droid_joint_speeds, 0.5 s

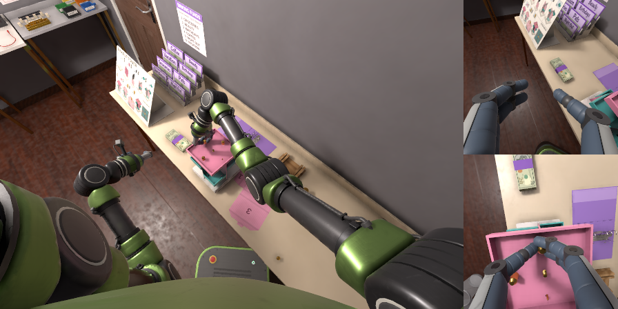R joints -32 41 54 37 -97 74, 589 166 230, 14 6 -99, 74 -67 6, 0, tips 0 -12 145, 12 -2 144, -12 12 146. L joints 43 -13 126 53 -89 61, 462 401 291, 67 24 -70, 34 -94 0, 40, tips 0 29 146, 12 -28 147, -12 -28 147. Torso joints 762. Base. Camera 101 7 971, 50 3 -87, 7 -100 0

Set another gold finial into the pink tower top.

[0.00, 0.00, -0.02, 0.00, 0.02, -0.01, 1.00, 0.000, -0.002, 0.002, 0.000, 0.002, 0.002, 0.000, 0.002, 0.002, 0.00, 0.00, 0.00, 0.00, 0.00, 0.00, 0.68, 0.000, 0.000, 0.000, 0.000, 0.000, 0.000, 0.000, 0.000, 0.000, 0.000, 0.000, 0.000, 0.000]
